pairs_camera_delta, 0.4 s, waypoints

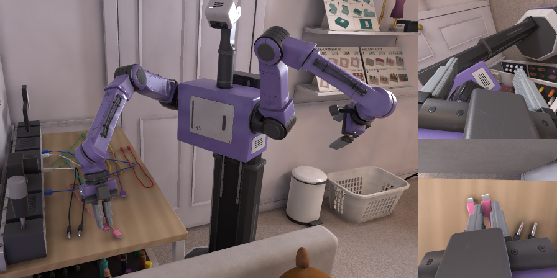R -305 246 1037, 14 99 9, -81 17 -56, 16. L 419 -23 1161, -22 36 91, -24 88 -41, 94. Base. Camera 675, 5 -93 -36

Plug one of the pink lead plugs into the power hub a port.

R: position x=-44 y=-52 z=+39 rotation rx=-0.7 ry=+17.8 rz=+6.7 grip=-16 | L: position x=+0 y=+0 z=+0 | base forward=+0 left=+0 turn_left=+0.0
